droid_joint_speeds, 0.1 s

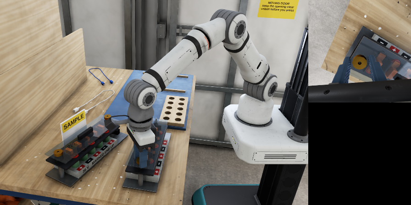R joints -38 41 77 0 63 -164, 560 389 111, 0 -1 -100, 38 -93 0, 35. Torso joints 441. Camera 550 1066 667, -4 -88 -47, -100 3 2

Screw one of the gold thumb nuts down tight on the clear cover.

[0.00, -0.03, 0.04, 0.00, -0.05, 0.01, 0.69, 0.000]
